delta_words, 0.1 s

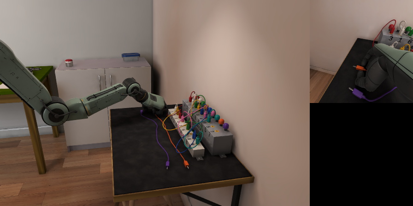R -3 530 1178, -6 86 50, 99 0 12, 10, tips 22 36 129, 23 77 130, 8 52 90, -14 48 80. Base. Camera 529, 0 38 93, 100 0 0

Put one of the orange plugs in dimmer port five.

R down 1 close 6t500504500i500495500m500501500r500500500
